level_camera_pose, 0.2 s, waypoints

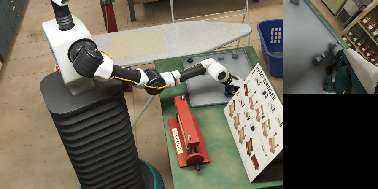R 296 1285 1372, 0 100 0, 93 0 37, 21, tips 17 22 107, 17 71 108, 6 44 74, -10 40 66, -21 39 59. Base. Camera 1291, -9 66 74, 99 14 0
R574821593500600500593500537021t500500500i500500500m500500500r500500500l500500500 B500500500

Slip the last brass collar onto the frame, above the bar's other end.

R574822593t500499500l500500499
